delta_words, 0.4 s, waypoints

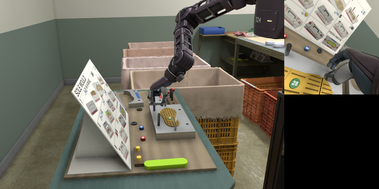R 57 398 1000, 0 100 1, -98 0 19, 17, tips 13 24 104, 20 54 105, 6 54 105, -8 34 55, -18 33 50. Base. Camera 483, -1 34 94, 100 2 0

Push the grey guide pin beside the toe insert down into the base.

R down 13 open 1t500500500i500500500m500500500r500500499l500500500
